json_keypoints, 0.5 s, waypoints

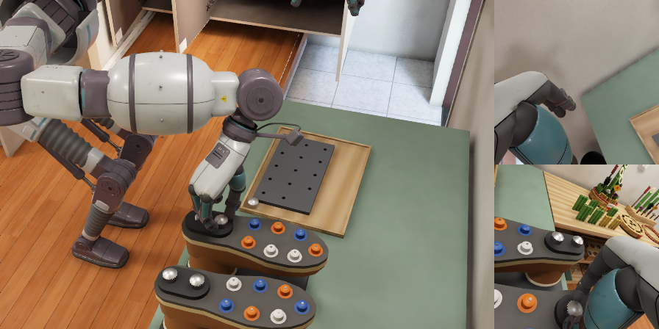R 672 -615 195, 1 0 -100, -56 -83 0, 11, tips 21 34 153, 24 76 154, 9 56 79. L 760 -24 346, 0 0 -100, -100 0 0, 119, tips 22 14 152, 30 -130 154, 6 -130 154. Base. Camera 922 -1331 1052, -19 70 -69, 97 26 0
{"right": {"points": [670.5, -614.1, 315.3, 680.7, -601.7, 195.3, 663.3, -627.7, 195.3], "thumb": [20.7, 34.1, 153.5], "index": [23.8, 75.7, 154.1], "middle": [9.1, 55.8, 78.8]}, "left": {"points": [760.4, -24.2, 466.1, 690.8, -24.2, 346.2, 829.8, -24.1, 346.0], "thumb": [21.5, 13.6, 151.9], "index": [29.9, -129.6, 153.6], "middle": [5.8, -130.2, 154.5]}, "base": [0.0, 0.0, 0.000]}

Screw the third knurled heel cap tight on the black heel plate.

{"right": {"points": [670.5, -614.5, 315.2, 682.3, -599.1, 195.3, 661.3, -630.5, 195.1], "thumb": [20.7, 30.4, 153.3], "index": [22.7, 82.5, 154.0], "middle": [9.1, 55.9, 78.9]}, "left": {"points": [760.3, -24.3, 466.0, 690.6, -24.2, 346.1, 829.6, -24.2, 345.8]}, "base": [0.0, 0.1, 0.000]}
